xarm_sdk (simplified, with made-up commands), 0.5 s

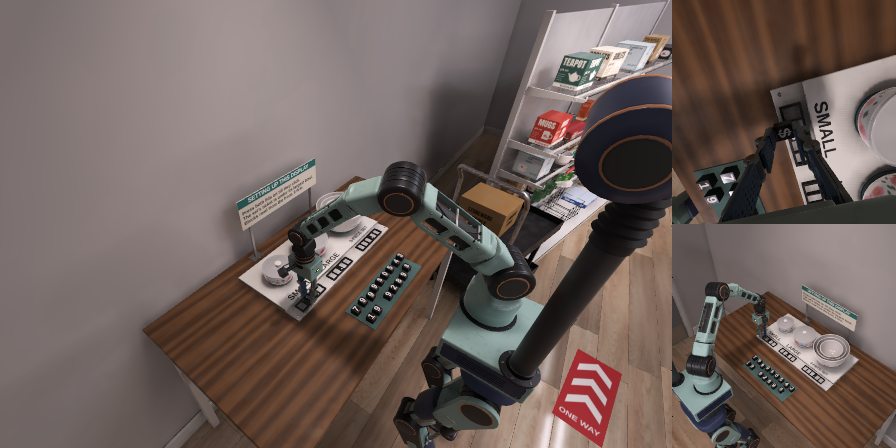R 538 180 74, -1 0 -100, 100 -1 -1, 29. Base. Camera 50 694 944, 46 -63 -62, -81 -59 1
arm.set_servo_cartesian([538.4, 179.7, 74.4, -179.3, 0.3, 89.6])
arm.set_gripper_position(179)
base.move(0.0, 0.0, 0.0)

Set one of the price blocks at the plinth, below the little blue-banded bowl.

arm.set_servo_cartesian([557.6, 194.7, 73.6, -179.8, 0.1, 89.6])
arm.set_gripper_position(150)
